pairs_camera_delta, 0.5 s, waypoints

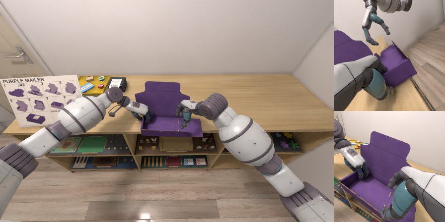R 76 46 740, -29 68 67, -15 -73 67, 70, tips 22 13 153, 30 103 154, 6 103 154. L -142 59 861, 11 60 79, -99 8 8, 7, tips 20 -44 153, 32 -70 154, 6 -72 155. Base. Head 0 48. Camera 711, 0 -67 -75

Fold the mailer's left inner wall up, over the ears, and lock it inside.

R: position x=+102 y=-47 z=+84 rotation rx=-17.6 ry=-7.5 rz=-5.7 grip=-1 thumb thumb_x=+0 thumb_y=+0 thumb_z=+0 index index_x=+0 index_y=+0 index_z=+0 middle middle_x=+0 middle_y=+0 middle_z=+0 | L: position x=+0 y=+1 z=+1 rotation rx=-0.2 ry=+0.0 rz=-0.1 grip=+13 thumb thumb_x=+1 thumb_y=+8 thumb_z=+0 index index_x=+0 index_y=-10 index_z=+0 middle middle_x=+0 middle_y=-9 middle_z=-1 | base forward=+0 left=+0 turn_left=+0.0
